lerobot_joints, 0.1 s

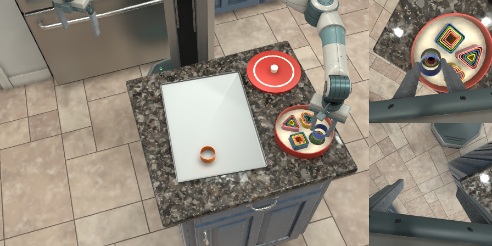R joints 103 50 -84 126 106 -98 77, 469 -229 235, 0 0 -100, 0 100 0, 128. L joints 77 73 -76 60 -94 89 -23, 548 750 74, 0 0 -100, -17 -99 0, 49. Torso joints 769. Base. Camera 1483 633 1481, -49 -22 -84, -33 94 -6
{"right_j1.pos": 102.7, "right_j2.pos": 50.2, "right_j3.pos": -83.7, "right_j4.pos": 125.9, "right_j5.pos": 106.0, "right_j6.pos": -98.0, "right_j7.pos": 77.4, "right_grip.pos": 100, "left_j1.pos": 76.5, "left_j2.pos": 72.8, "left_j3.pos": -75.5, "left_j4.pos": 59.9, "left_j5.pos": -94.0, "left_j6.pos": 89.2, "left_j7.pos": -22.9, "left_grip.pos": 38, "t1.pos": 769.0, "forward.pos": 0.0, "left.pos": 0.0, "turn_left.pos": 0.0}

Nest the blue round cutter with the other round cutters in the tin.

{"right_j1.pos": 102.7, "right_j2.pos": 50.2, "right_j3.pos": -83.7, "right_j4.pos": 125.9, "right_j5.pos": 106.0, "right_j6.pos": -98.0, "right_j7.pos": 77.4, "right_grip.pos": 100, "left_j1.pos": 75.5, "left_j2.pos": 72.6, "left_j3.pos": -75.7, "left_j4.pos": 59.6, "left_j5.pos": -93.7, "left_j6.pos": 88.2, "left_j7.pos": -22.5, "left_grip.pos": 34, "t1.pos": 769.0, "forward.pos": 0.0, "left.pos": 0.0, "turn_left.pos": 0.0}
